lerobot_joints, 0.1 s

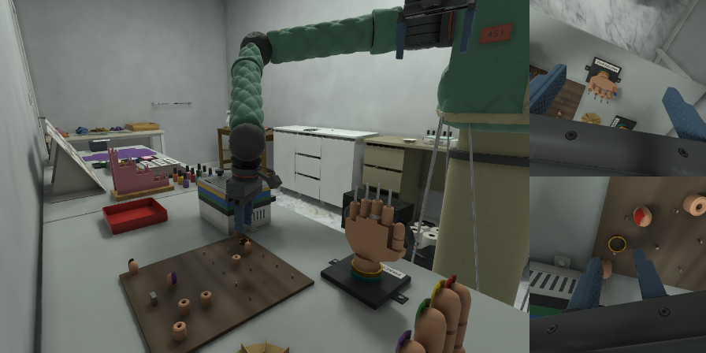R joints 85 60 -118 101 75 -61 118, 713 -445 864, 3 -8 -100, 95 32 0, 36. L joints 144 4 -121 128 131 -45 91, 440 -134 1262, 0 0 -100, 0 100 0, 110. Torso joints 834. Base. Camera 1161 32 1167, -72 -64 -27, -66 75 -2
{"right_j1.pos": 84.9, "right_j2.pos": 59.8, "right_j3.pos": -117.5, "right_j4.pos": 100.6, "right_j5.pos": 74.9, "right_j6.pos": -61.2, "right_j7.pos": 118.0, "right_grip.pos": 32, "left_j1.pos": 143.6, "left_j2.pos": 3.5, "left_j3.pos": -121.2, "left_j4.pos": 128.0, "left_j5.pos": 130.9, "left_j6.pos": -45.2, "left_j7.pos": 91.3, "left_grip.pos": 100, "t1.pos": 833.8, "forward.pos": 0.0, "left.pos": 0.0, "turn_left.pos": 0.0}

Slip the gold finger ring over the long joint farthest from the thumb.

{"right_j1.pos": 83.9, "right_j2.pos": 59.4, "right_j3.pos": -117.5, "right_j4.pos": 99.9, "right_j5.pos": 74.5, "right_j6.pos": -60.5, "right_j7.pos": 118.0, "right_grip.pos": 32, "left_j1.pos": 143.6, "left_j2.pos": 3.6, "left_j3.pos": -121.2, "left_j4.pos": 128.0, "left_j5.pos": 130.8, "left_j6.pos": -45.2, "left_j7.pos": 91.3, "left_grip.pos": 100, "t1.pos": 833.7, "forward.pos": 0.0, "left.pos": 0.0, "turn_left.pos": 0.0}
